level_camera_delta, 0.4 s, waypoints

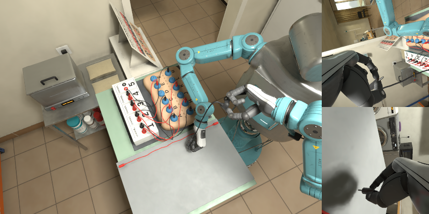R 114 987 261, -56 80 -20, 33 0 -94, 1, tips 15 33 124, 16 55 125, 6 43 71. L 163 511 252, -84 54 -5, 6 0 -100, 1, tips 20 -34 107, 23 -55 108, 7 -45 63. Base. Camera 1896, -3 89 45, 100 3 0

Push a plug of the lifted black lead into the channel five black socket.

R491452517500500500499t502520492i504479491m500500496 L497508504500500500499t503487492i498512493m500500500 B500500500
